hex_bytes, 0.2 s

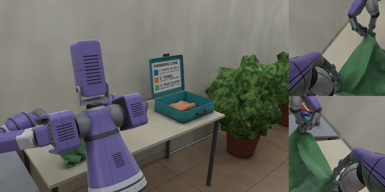R -377 739 1446, -5 100 2, -93 -5 35, 0, tips 18 42 122, 24 58 125, 3 56 125, -12 52 122. L -525 738 1320, -1 100 6, 11 6 -99, 0, tips 15 -51 119, 24 -53 124, 4 -57 124, -13 -52 122. Base. Camera 922, 1 33 94, 100 -3 0

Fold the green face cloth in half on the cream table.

7E17C37407F67FE7A8FFF80080080080080080080080080080080080080F7F474E7ED80A840FFF800800800800800800800800800800800800800800800
